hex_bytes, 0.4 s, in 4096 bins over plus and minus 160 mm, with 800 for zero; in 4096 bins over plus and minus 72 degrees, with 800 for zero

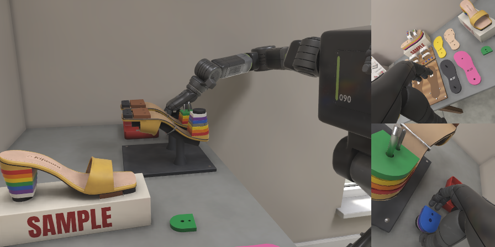R -23 306 1030, 0 100 0, -98 0 -21, 55, tips 15 11 125, 24 81 125, 7 82 126, -9 40 66, -21 39 59. L 273 27 383, 0 100 0, 94 0 33, 96, tips 15 12 123, 21 -106 124, 4 -106 125, -13 -107 122, -28 -104 102. Base. Camera 343, 0 27 96, 100 -1 0

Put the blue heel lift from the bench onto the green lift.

80080080080080080093080283A8008007B38007FF7AA801800800800800800800800800800800800800000800800800800800800800800800800800800800800800800800800
